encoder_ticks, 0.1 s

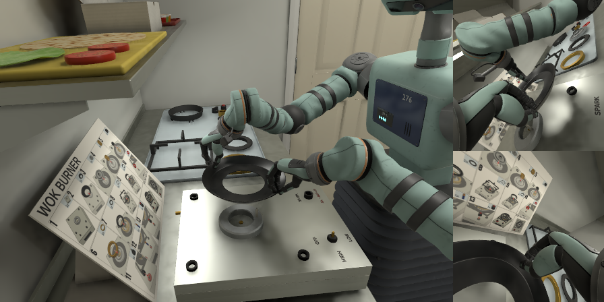R joints 76 -2 -22 64 60 -157 142, 597 -12 155, 0 0 -100, 71 -70 0, 0, tips 12 35 103, 15 45 104, 6 45 104. L joints 44 65 -33 131 72 -60 43, 460 126 152, 25 -25 -94, -66 66 -35, 0, tips 14 -34 103, 19 -44 104, 5 -45 104. Torso joints 242. Base. Camera 645 635 537, -12 -88 -47, -99 15 -4
2913,2025,1795,2779,2733,262,3665,0,12,35,103,15,45,104,6,45,104,2548,2784,1676,3537,2864,1368,2532,0,14,-34,103,19,-44,104,5,-45,104,242,0,0,2048

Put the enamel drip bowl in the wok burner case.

2909,2027,1796,2786,2731,258,3667,0,18,58,91,17,31,97,4,31,95,2556,2782,1672,3537,2869,1359,2539,0,16,-60,89,16,-30,97,4,-34,98,242,7,44,2031
